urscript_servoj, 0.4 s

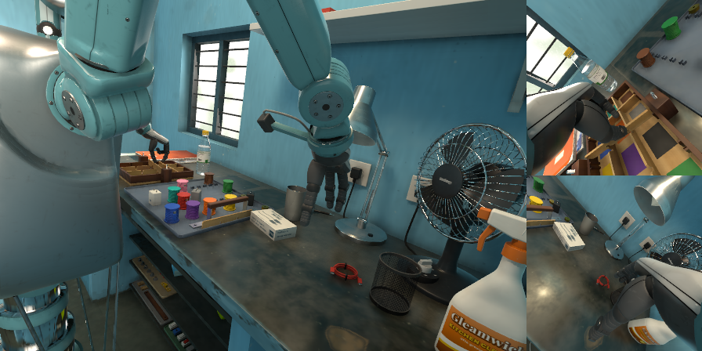R joints 24 147 -57 127 -1 15 118, 302 -500 206, 0 0 -100, 100 0 0, 96, tips 15 -12 123, 21 106 124, 4 106 125. L joints 51 67 -48 106 55 -58 27, 532 356 84, 5 3 -100, -98 17 -5, 10, tips 15 -29 125, 15 -65 125, 6 -44 74. Torso joints 329. Base. Camera -135 -672 376, 79 56 -25, 60 -79 13
servoj([0.4126, 2.5608, -0.9892, 2.2107, -0.0128, 0.2674, 2.0599]) # right
rq_move(0) # right
set_thumb([0.015, -0.012, 0.123]) # right
set_index([0.021, 0.106, 0.124]) # right
set_middle([0.004, 0.106, 0.125]) # right
servoj([0.8982, 1.1627, -0.8419, 1.8499, 0.9616, -1.0194, 0.4742]) # left
rq_move(227) # left
set_thumb([0.015, -0.029, 0.125]) # left
set_index([0.015, -0.065, 0.125]) # left
set_middle([0.006, -0.044, 0.074]) # left
set_torso([0.329])
set_base([0.000, 0.000, 0.0000])

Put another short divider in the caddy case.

servoj([0.9222, 1.1673, -0.8311, 1.6756, 1.1732, -0.9858, 0.2181]) # left
set_thumb([0.015, -0.029, 0.124]) # left
set_middle([0.006, -0.044, 0.073]) # left
set_base([0.000, 0.000, -0.0001])
